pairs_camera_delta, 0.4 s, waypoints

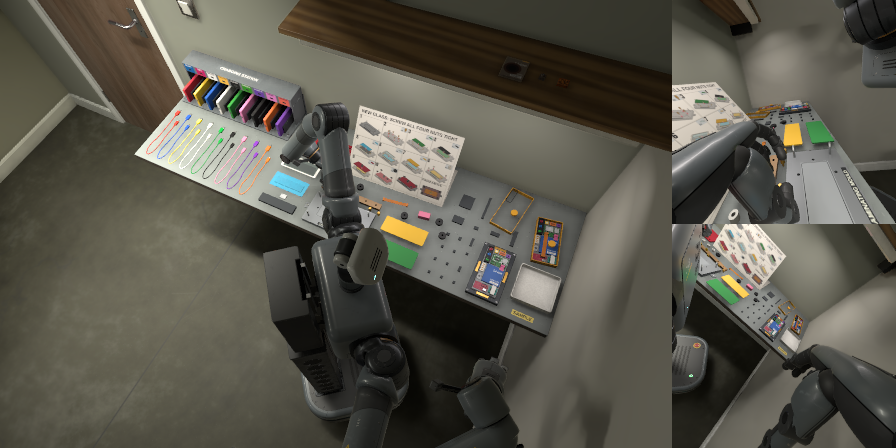R 325 380 1046, 9 67 74, 51 -66 54, 96, tips 17 -13 122, 29 106 123, 6 107 125, -18 107 121. L 7 -119 1666, 19 86 47, -94 2 35, 17, tips 17 -23 108, 26 -70 109, 6 -44 75, -13 -40 66. Base. Camera 2304, -8 -47 -88

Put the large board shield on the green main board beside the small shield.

R: position x=+0 y=+0 z=+0 thumb thumb_x=+0 thumb_y=+0 thumb_z=+0 index index_x=+0 index_y=+0 index_z=+0 ring ring_x=+0 ring_y=+0 ring_z=+0 | L: position x=-140 y=-11 z=+46 rotation rx=+20.3 ry=-3.4 rz=+2.9 grip=+1 thumb thumb_x=+0 thumb_y=+0 thumb_z=+0 index index_x=+0 index_y=+0 index_z=+0 ring ring_x=+0 ring_y=+0 ring_z=+0 | base forward=+0 left=+0 turn_left=+0.0
